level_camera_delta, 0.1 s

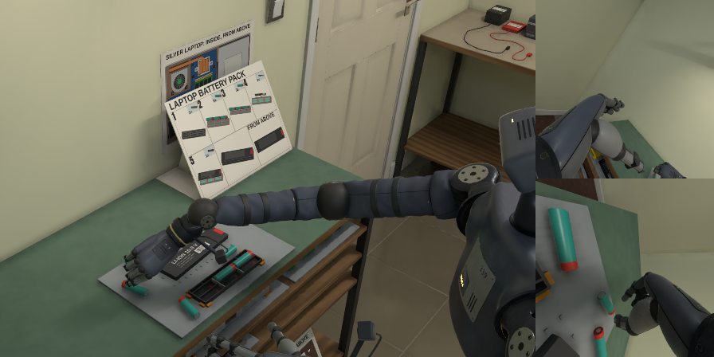R -237 1058 1166, -61 74 28, -42 0 -91, 15, tips 15 26 125, 15 68 125, 6 44 74, -10 40 66, -21 39 59. L 15 799 754, -58 17 80, 81 22 54, 96, tips 15 12 123, 21 -106 124, 4 -106 125, -13 -107 122, -28 -104 102. Camera 1113, 4 55 83, 100 -7 0

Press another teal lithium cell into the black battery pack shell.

R500501500500500500499t500500500i500499500m500500499r500500500l500500500 L500500500
